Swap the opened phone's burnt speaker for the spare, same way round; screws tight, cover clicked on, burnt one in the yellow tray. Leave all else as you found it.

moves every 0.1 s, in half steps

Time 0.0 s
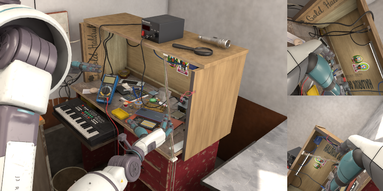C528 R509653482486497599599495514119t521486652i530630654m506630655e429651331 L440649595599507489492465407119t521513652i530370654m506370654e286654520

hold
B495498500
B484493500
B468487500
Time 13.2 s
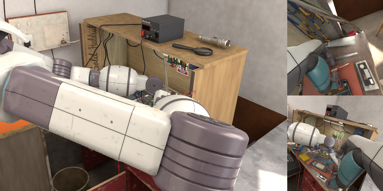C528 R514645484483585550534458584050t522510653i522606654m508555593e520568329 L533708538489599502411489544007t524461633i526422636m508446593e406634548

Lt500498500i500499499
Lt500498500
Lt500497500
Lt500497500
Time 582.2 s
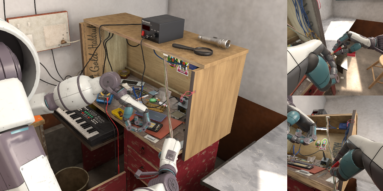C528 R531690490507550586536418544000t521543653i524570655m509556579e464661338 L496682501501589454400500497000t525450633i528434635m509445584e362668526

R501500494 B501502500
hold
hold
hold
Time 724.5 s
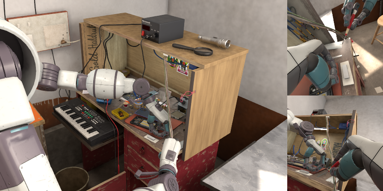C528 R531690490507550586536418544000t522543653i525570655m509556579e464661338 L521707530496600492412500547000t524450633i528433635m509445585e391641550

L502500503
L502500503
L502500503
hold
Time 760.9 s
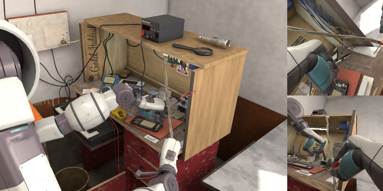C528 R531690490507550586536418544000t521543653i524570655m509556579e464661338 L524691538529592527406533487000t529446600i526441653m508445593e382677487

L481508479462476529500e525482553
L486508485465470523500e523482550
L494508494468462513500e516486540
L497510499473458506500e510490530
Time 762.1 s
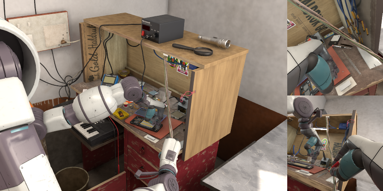C528 R531690490507550586536418544000t521543653i524570655m509556579e464661338 L519694533508599491424500435000t529446601i526439654m508445593e387673500

Lt496522546i496455505
Lt492550549i496444500
Lt494562528i498451495
Lt497546506
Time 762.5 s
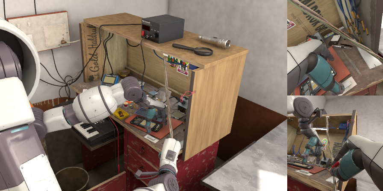C528 R531690490507550586536418544000t521543653i524570655m509556579e464661338 L519694533508599491424500435067t522500654i521379655m508445593e387673500

Lt500520498i500485496
Lt500506499
Lt500503500
hold
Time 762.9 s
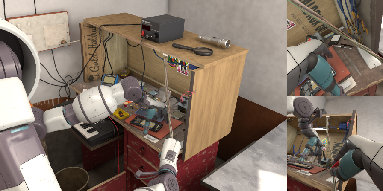C528 R531690490507550586536418544000t521543653i524570655m509556579e464661338 L519694533508599491424500435085t521513652i521370653m508445593e387673500

hold
Lt500492501i500503501
Lt500488501i500507502
Lt500486501i500509502
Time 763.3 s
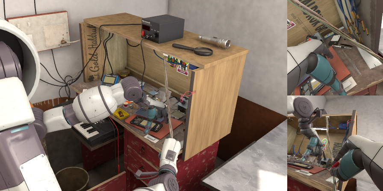C528 R531690490507550586536418544000t521543653i524570655m509556579e464661338 L519694533508599491424500435075t522505653i521376654m508445593e387673500

Li500510501
Li500510500
Li500510500
Lt500500498i500503500
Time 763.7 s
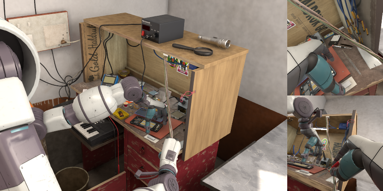C528 R531690490507550586536418544000t521543653i524570655m509556579e464661338 L519694533508599491424500435060t522497654i521389655m508445593e387673500

Lt500498500i500504500
Lt500496500
Lt500499500i500499500
Lt500493500i500505500m500500499
Lt499500500i500501500m500500501
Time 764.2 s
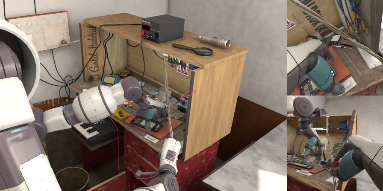C528 R531690490507550586536418544000t521543653i524570655m509556579e464661338 L519694533508599491424500435053t522492654i521393655m508445592e387673500

Lt500499500m500500501
hold
Lt500497500i500503500
Lt500495499i500507495
Lt500492494i501510489
Lt501490486i502509485
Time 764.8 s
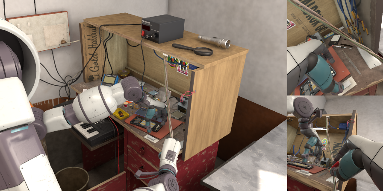C528 R531690490507550586536418544000t521543653i524570655m509556579e464661338 L519694533508599491424500435046t522489653i522399652m508445593e387673500

Lt503490482i503508486
Lt502493486i502508491
Lt501493493i501503496
Li500503499
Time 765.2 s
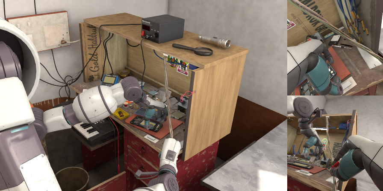C528 R531690490507550586536418544000t521543653i524570655m509556579e464661338 L519694533508599491424500435027t524475634i525411635m508445593e387673500

Rt503509498i501492498 Lt500498499i500503500
hold
Lt500498500i500501500
Li500501500m500500499
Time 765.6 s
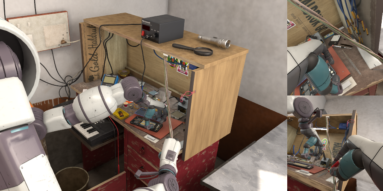C528 R531690490507550586536418544000t522543653i524570655m509556579e464661338 L519694533508599491424500435023t524473633i525413635m508445593e387673500

Lt500495499i500505499m500500497
Lt500498500i500503500m501500500
Lt500496500i501505500m500500501
Lt500494501i501507501
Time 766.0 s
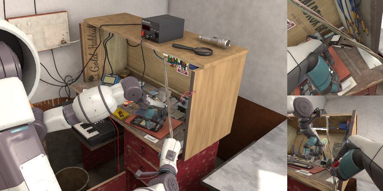C528 R531690490507550586536418544000t523543653i524570655m509556579e464661338 L519694533508599491424500435018t524469633i526417635m509446592e387673500

Lt500491500i501509500
Lt500491500i500505500
Lt500492500i501505500
Lt500504499i500502499
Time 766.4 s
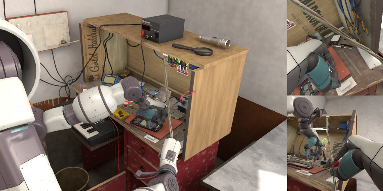C528 R531690490507550586536418544000t523543653i524570655m509556579e464661338 L519694533508599491424500435004t524459633i527425635m508445593e387673500

Lt500500497i501508497m500500497
Rt500509498 Lt500502500i500501500m501500500
Lt500498501m500500501
Lt500496502
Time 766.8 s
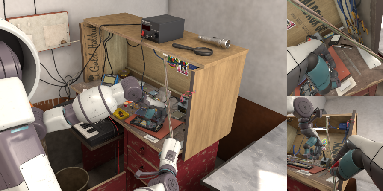C528 R531690490507550586536418544000t522543653i524570655m509556579e464661338 L519694533508599491424500435002t524460632i527429634m509446592e387673500

Lt500497499i500503499m499500500
Lt500493497i501508497m500500496
Lt500499500i500499501m501500500
Lt500500501m500500501
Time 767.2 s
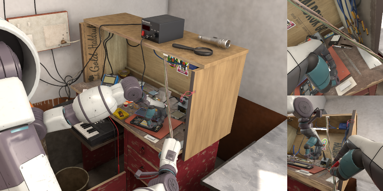C528 R531690490507550586536418544000t522543653i524570655m509556579e464661338 L519694533508599491424500435000t524454632i528433634m509446591e387673500

hold
hold
L502516499e490496525
L502534499e481492544
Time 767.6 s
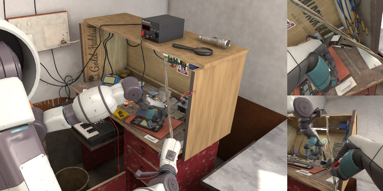C528 R531690490507550586536418544000t522543653i524570655m509556579e464661338 L520695532508599491424500435000t524455633i527428636m508446592e386672501

L499544503e478490550
L499538503e482490545
L500528500e486492538
L499520498e490494528
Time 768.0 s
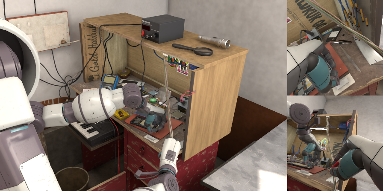C528 R531690490507550586536418544000t522543653i524570655m509556579e464661338 L520702533508599491424500435000t524455633i527428636m508446592e382671511

L499512498
L500504500
hold
hold
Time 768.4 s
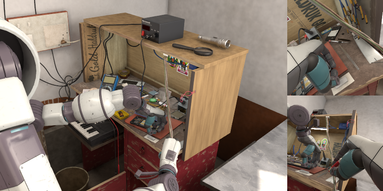C528 R531690490507550586536418544000t522543653i524570655m509556579e464661338 L519705533508599491424500435000t524455633i527428636m508446592e382670512

L508500497e505494508
L515500493e513488516
L521500491e518486520
L519504492e516488521
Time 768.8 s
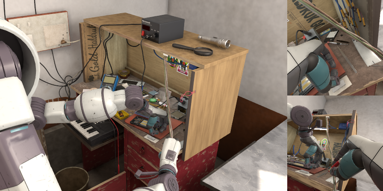C528 R531690490508550586536418544000t522543653i524570655m509556579e464661338 L522704531508599491424500435000t524455633i527428636m508446592e384668515

L514506496e510490520
L507504500e504490521
Le502492513
hold
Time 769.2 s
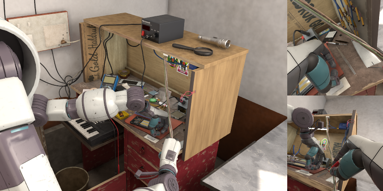C528 R531690490507550586536418544000t522543653i524570655m509556579e464661338 L524706531508599491424500435000t524455633i527428636m508446592e385666518

hold
hold
hold
L502502499e501496509
Ri502490496 L501506497e499492517
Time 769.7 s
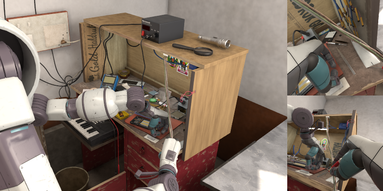C528 R531690490507550586536418544000t522543653i524570655m509556579e464661338 L524706531508599491424500435000t524455633i527428636m508446592e385666519

L499508498e497490521
L498508501e497490521
L498506501
Rt501509497i501492498
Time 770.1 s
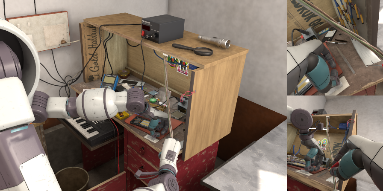C528 R531690490507550586536418544000t521543653i525570655m509556579e464661338 L524707531508599491424500435000t524455633i527428636m508446592e384664523

L501502497
L500502500
L500504500
L500504500
